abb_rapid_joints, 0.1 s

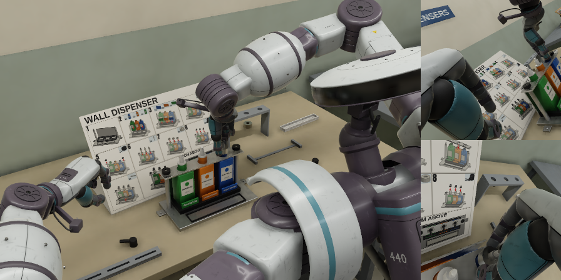R joints 148 14 -104 115 84 -102 141, 622 69 966, 1 1 -100, 71 -70 0, 14, tips 23 33 153, 24 81 155, 9 55 80. L joints 120 116 -87 125 154 -38 -69, 505 452 1013, 42 -41 -81, -58 57 -58, 4, tips 21 -41 153, 24 -76 155, 8 -54 93. Torso joints 315. Base. Camera -383 575 1671, 77 -36 -52, -43 -90 -2
T_ROB_R: MoveAbsJ [147.9,14.3,-104.0,115.2,84.2,-102.3,141.3], vmax, fine, tool0;
T_ROB_R: g_MoveTo 14.1;
T_ROB_R: Set_thumb [23.1,33.3,152.9];
T_ROB_R: Set_index [24.0,80.9,155.1];
T_ROB_R: Set_middle [9.0,54.6,80.0];
T_ROB_L: MoveAbsJ [120.4,115.6,-86.6,124.8,154.3,-38.2,-69.2], vmax, fine, tool0;
T_ROB_L: g_MoveTo 4.2;
T_ROB_L: Set_thumb [21.1,-40.6,153.0];
T_ROB_L: Set_index [23.5,-76.2,155.4];
T_ROB_L: Set_middle [8.0,-54.3,92.6];
Set_torso [315.5];
Set_base [0.0,0.0,0.0];

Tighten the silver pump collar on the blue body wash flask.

T_ROB_R: MoveAbsJ [150.1,9.1,-107.3,107.4,98.6,-106.6,159.6], vmax, fine, tool0;
T_ROB_R: g_MoveTo 0.3;
T_ROB_R: Set_thumb [21.5,40.2,151.6];
T_ROB_R: Set_index [25.3,67.2,151.4];
T_ROB_R: Set_middle [9.0,55.0,79.4];
T_ROB_L: MoveAbsJ [120.4,115.7,-86.5,125.0,154.3,-38.2,-69.2], vmax, fine, tool0;
T_ROB_L: g_MoveTo 4.4;
T_ROB_L: Set_thumb [21.3,-41.1,153.0];
T_ROB_L: Set_index [23.4,-76.0,155.3];
T_ROB_L: Set_middle [8.0,-54.3,92.7];
Set_base [0.0,0.1,0.0];
